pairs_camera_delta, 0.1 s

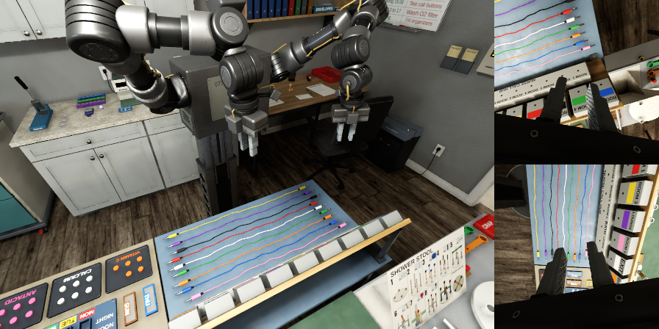R 5 -44 631, 8 72 69, 66 48 -58, 27. L 352 -99 835, 10 77 63, 99 -2 -14, 27. Base. Camera 944, -1 -77 -64

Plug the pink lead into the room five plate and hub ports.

R: position x=+7 y=+50 z=+6 rotation rx=+0.5 ry=+12.9 rz=+12.2 | L: position x=+6 y=+28 z=+29 rotation rx=+1.1 ry=+6.8 rz=+4.3 | base forward=+0 left=+0 turn_left=+0.0
